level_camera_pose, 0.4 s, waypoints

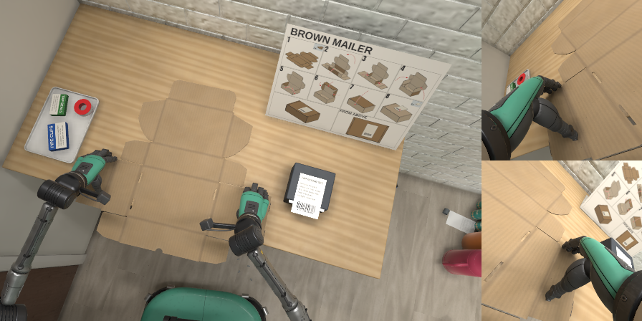R 17 1007 119, -2 100 -4, 21 4 98, 96, tips 15 -12 123, 21 105 124, 4 106 125, -13 107 122, -28 104 102. L -403 1006 216, -2 100 -6, -21 -6 -98, 96, tips 15 12 123, 21 -106 124, 4 -107 126, -13 -107 122, -28 -104 102. Base. Camera 1874, 0 97 25, 100 0 0
R504752280498600496521504598096t500500500i500500500m500500500r500500500l500500500 L399751304498600494479494402096t500500500i500500500m500500500r500500500l500500500 B500500500

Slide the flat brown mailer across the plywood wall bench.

R503750271497600494526506596096m500497501 L399750300498600493475493403096m501505500
